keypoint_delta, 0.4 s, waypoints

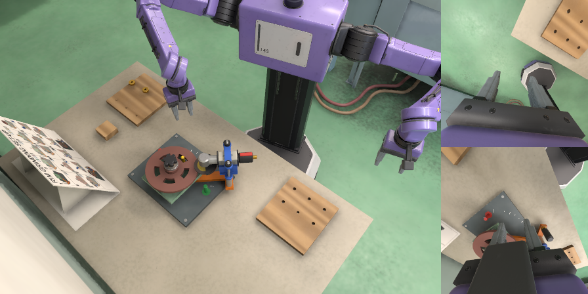R -168 962 809, 0 100 -1, 92 0 39, 40. L 468 943 574, 0 100 0, -91 0 42, 59. Base. Camera 1965, -3 82 57, 100 4 0

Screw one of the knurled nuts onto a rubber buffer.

R408546624506499489494499512 L500500500 B500500500
